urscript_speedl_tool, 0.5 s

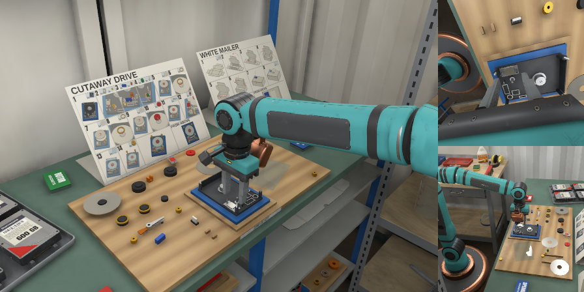R 46 576 742, 0 100 0, -69 0 72, 45. Base. Camera 647, 1 51 86, 100 -1 0

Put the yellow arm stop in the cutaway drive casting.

speedl(in_tool([-0.143, 0.131, -0.014, 0.00, 0.00, 0.00]), a=5)
rq_move(160)
set_base([0.000, 0.000, 0.000])
